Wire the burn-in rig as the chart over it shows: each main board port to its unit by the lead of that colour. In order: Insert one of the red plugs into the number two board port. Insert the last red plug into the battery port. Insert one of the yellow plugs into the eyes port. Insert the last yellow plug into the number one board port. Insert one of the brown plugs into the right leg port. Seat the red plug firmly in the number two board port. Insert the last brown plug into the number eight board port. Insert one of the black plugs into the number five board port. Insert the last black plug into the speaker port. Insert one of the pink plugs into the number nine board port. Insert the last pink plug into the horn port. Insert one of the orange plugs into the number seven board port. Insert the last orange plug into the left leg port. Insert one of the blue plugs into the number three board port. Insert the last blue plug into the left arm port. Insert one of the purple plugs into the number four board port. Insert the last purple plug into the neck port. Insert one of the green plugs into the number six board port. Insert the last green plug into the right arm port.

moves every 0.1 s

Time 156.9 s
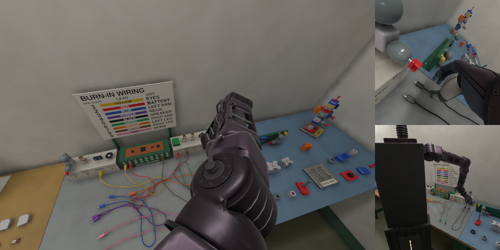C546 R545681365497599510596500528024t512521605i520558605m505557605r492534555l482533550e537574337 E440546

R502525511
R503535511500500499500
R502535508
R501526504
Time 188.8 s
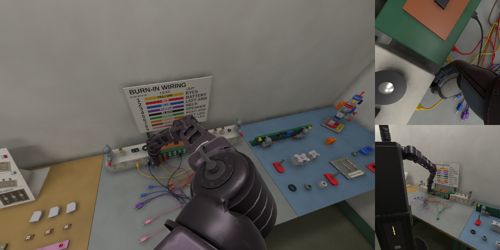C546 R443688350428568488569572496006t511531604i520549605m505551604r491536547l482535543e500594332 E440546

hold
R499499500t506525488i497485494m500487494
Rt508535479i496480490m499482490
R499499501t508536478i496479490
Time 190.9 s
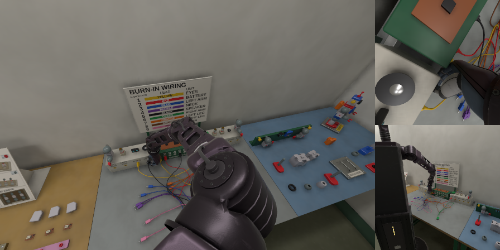C546 R442687353428568488569572496005t511533603i520550605m506551605r491536547l482535543e497595331 E440546

R502500498
R502500496
hold
hold
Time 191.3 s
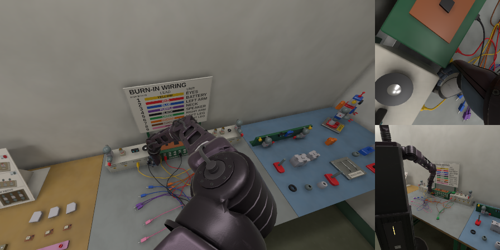C546 R442687352427568489569573496005t512532604i520549605m506550604r491536547l482535543e499594331 E440546

hold
Rt504519492i498488495m498490495
Rt499500500i500499500m500499500
Rt500498500i500502500m501502500
Rt500497500i500504500m501505500
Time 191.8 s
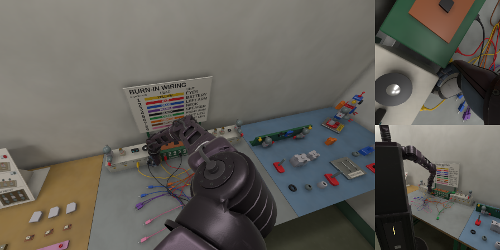C546 R442688351428568488569573496009t512529604i521550605m506551605r491536547l482535543e499594331 E440546

Rt500492500i500508500m500508500r500500501l500500501
Rt500491500m499505501r500500503l500500503
Rt500494500i499503500r500499504l500499503
Rt500498500r500498506l501498504
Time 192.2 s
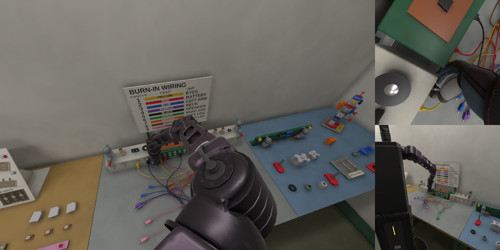C546 R442688351428568488569573496024t512521604i520557605m506557605r491536550l481535545e499594331 E440546

R502498498
R504495496r500499503
R510489490l500500501
R518480480r500500501l500500501
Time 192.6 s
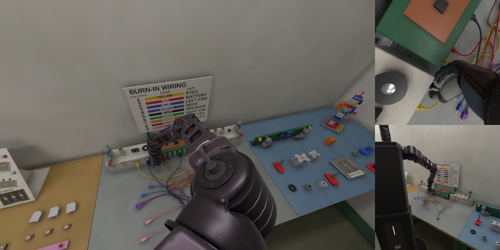C546 R444686350428568489569573496024t512521604i520557605m506557605r491534555l482533548e502592333 E440546

R524474470l500500501
R523472463l500500501
R518474461
R512478464e517483507
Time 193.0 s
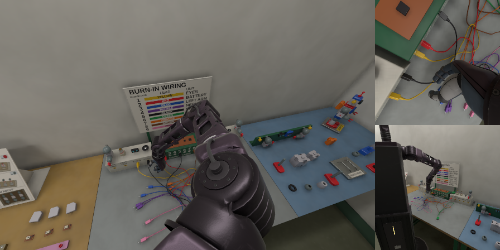C546 R452677339428568489569573496024t512521604i520557605m506557605r491534555l482533549e514582339 E440546

R507485474l501500501
R503492486
hold
hold
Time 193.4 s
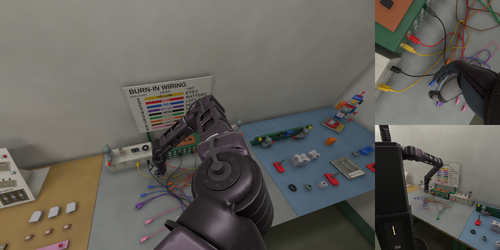C546 R454672331428568489569573496023t512521604i520557605m506557605r491534555l482533550e516579340 E440546

hold
B497499503
B489497513
B477493528
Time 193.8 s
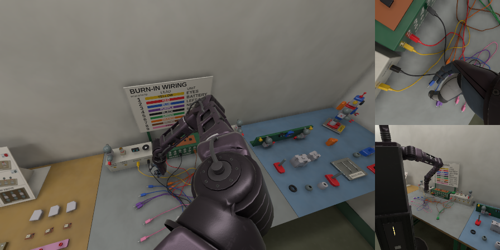C546 R455672331428568488569572496023t512521604i520557605m506557605r491534555l482533550e518579339 E440546

B465488543
B455484555
B447481565
B443479571
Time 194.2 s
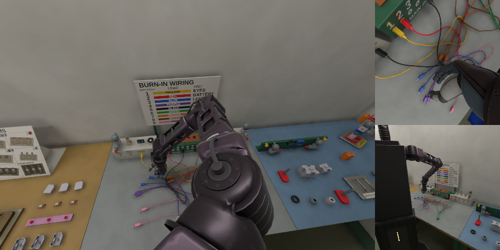C546 R455672331428568488569573496023t512521604i520557605m506557605r491534555l482533550e517579340 E440546

B440478575
B440478575
B442479573
B447481566
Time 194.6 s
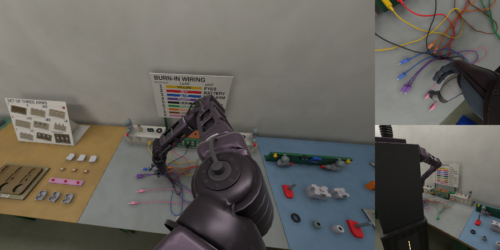C546 R454672331428568489569573496023t512521604i520557605m506557605r491534555l482533550e516579340 E440546

B454484556
B464488544
B475492530
B488496515
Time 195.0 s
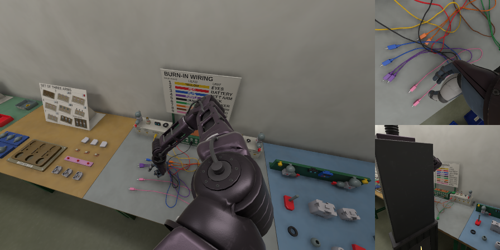C546 R453672331427568489569573496023t512521604i520557605m506557605r491534555l482533550e515579340 E440546

hold
hold
hold
hold
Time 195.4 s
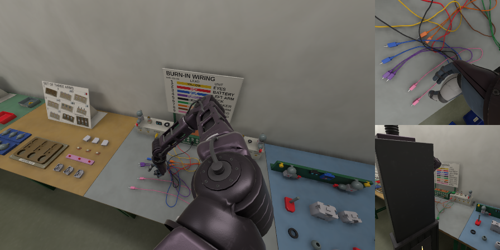C546 R454672331428568488569572496023t512521604i520557605m506557605r491534555l482533550e517579340 E440546

hold
R497499497501493496500
R491499495503486492500
R485498493505479488500
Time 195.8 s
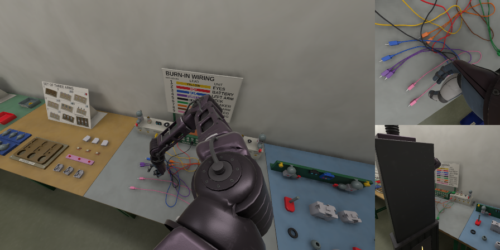C546 R453672330432571483572569503023t512521604i520557605m506557605r491534555l482533550e513579340 E440546

R483498492507476485500
R483498491508473484500
R483498490510472485500
R483498490512472487500
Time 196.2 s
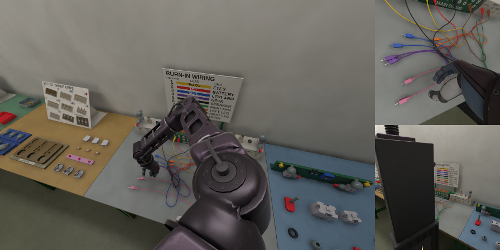C546 R448672327456585472577552536023t512521604i520557605m506557605r491534555l482533550e499579338 E440546

R483498489514472489500
R484499490515472490500
R483499489516471492500e462499485
R483500488517471494500
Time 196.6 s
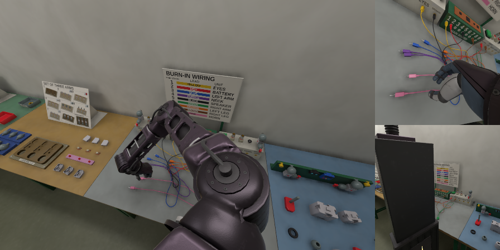C546 R442672324479595477562531572023t512521604i520557605m506557605r491534555l482533550e485580333 E440546

R483501487517471495500
R483504486518471497500
R482508486517471499500
R484518487514476501500
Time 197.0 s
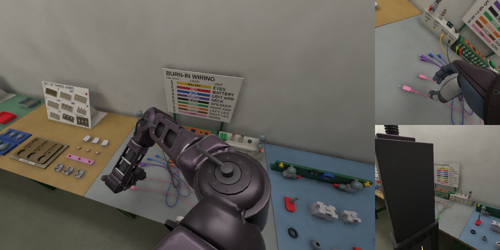C546 R436673320489599491534512593023t512521604i520557605m506557605r491534555l482533550e473582326 E440546

R488524489511483501500
R494519493506490501500
R498508497
R500501499
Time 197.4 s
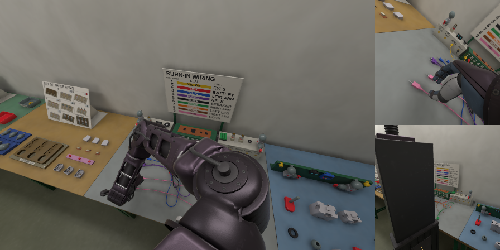C546 R432680318490599501513500599023t512521604i520557605m506557605r491534555l482533550e469587320 E440546

hold
hold
R493509501t500499500i500502500m500501500
R486520504
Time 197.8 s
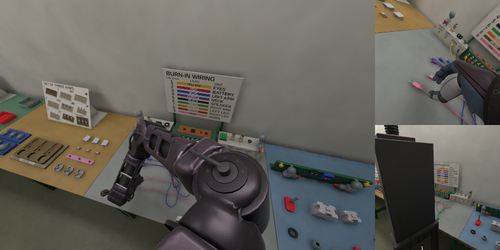C546 R431681318489599501513500599024t512521604i520557605m506557605r491534555l482533550e469588320 E440546

R483532505
R485537504501500500500
R491532502
R497520500
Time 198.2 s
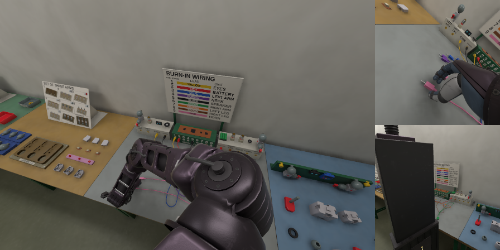C546 R426693320490599501513500599026t512520604i520559605m506558605r491534555l482533550e466598309 E440546

R500509500
R501503499500500500500
hold
Rm499501500
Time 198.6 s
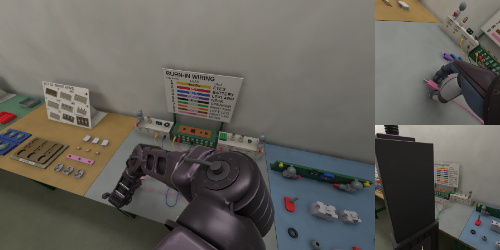C546 R425697320490599502513500599026t512520604i520559605m506558605r491534555l482533550e466600307 E440546

hold
Rt500505500i500496500m500496500
hold
Ri500496500
Rt500504500i500496500m500496500
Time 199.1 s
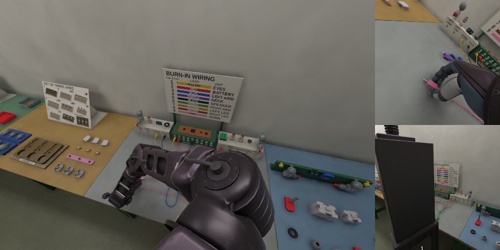C546 R426697320490599502513500599018t512525604i520555605m506555605r491534555l482533550e466600307 E440546

Ri500496500m500496500
Rt500504500i500496500m500496500
Rt500504500i500496500m500496500
Rt500504500i500496500m500496500
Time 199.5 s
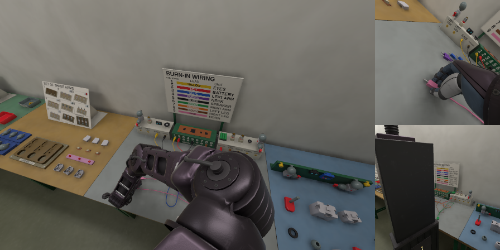C546 R426697320490599502513500599011t512528604i520551605m506551605r491534555l482533550e466600307 E440546

Rt500501500i500499500m500501500
Rt501508498i499497499m499498499r500500499l500500499
Rt502515494i499494497m499495497r500500497l500500498
Rt502518493i499492497m499492497
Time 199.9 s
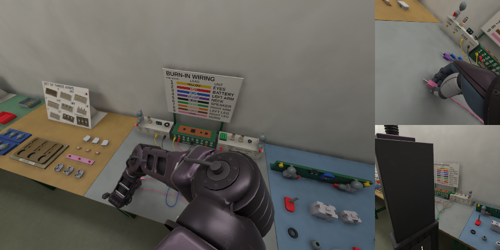C546 R426697320490599502513500599008t512530604i520550605m505550605r491534554l482533549e466600307 E440546

R500496499t502516494l501500498
R501489500500501500500t501510497i498493498m500494498r500500498l501500498
R508475502499505500500r500500498
R522461506496512500500r500500498l500500498
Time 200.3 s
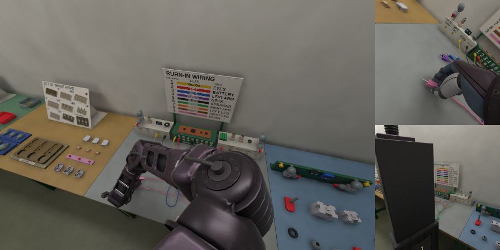C546 R427693320490599501515500599007t512530604i520550605m505549605r492534552l483533547e467597311 E440546

R536454511493521501500t501512496r500500498l500500498
R548459514491527501500t502514495i499492497r500500498
R554468516490531502500t502515494i499491497m500493497r500501498l500500498e540470542
R557477516490532502500t502516494r500501498l500501498e545475536
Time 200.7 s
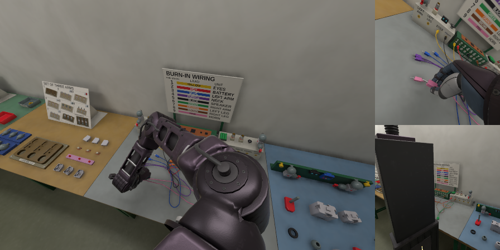C546 R440678324488599495541509591006t512530604i520549605m505549605r492534549l482533545e479584329 E440546

R558484516490533504500e551480531
R558490515490532505500r500501499e557485526
R558494515491532506500e562487521
R559497515492532507500e565490515
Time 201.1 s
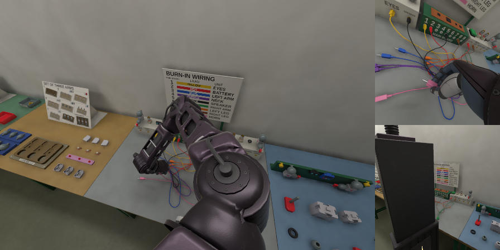C546 R465673331476597490577525559006t512531604i520549605m505549605r492535548l482534543e500577339 E440546

R559498515493532507500t501510497i499493498m500495498r500501499l500501500
R559499515494532508500
R558501515495531509500
R559503515496531510500t501511496
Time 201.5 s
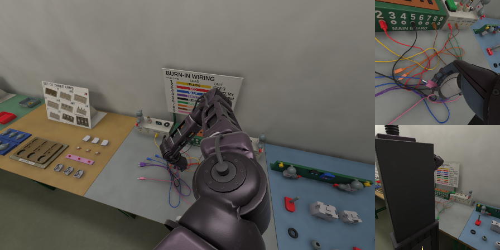C546 R484672336464593494590537524007t512530604i520549606m505549605r492536547l482535543e524572341 E440546

R562505515497531510500
R564508516498530510500
R564513517499528509500
R562518517500524508500t502513495i498493497m500494497
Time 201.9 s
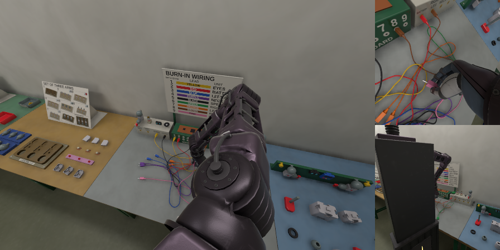C546 R511675344451586510584551482007t512530604i520549606m505549605r492536547l482535543e542567337 E440546

R555520518501520506500t502515495i498492497m500493497
R543520520501514505500t502516494i498491496
R528516517501509503500
R512509510
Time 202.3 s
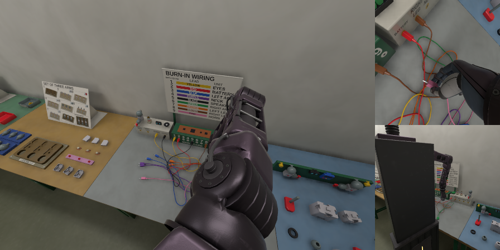C546 R529683352448582522574557465006t512530604i520548605m506549605r492536547l482535543e544569336 E440546

R503502502t503516494i498492497
Rt502513495i498493497m499494497
R499499498t502511497i499494498m499495498
R499499500
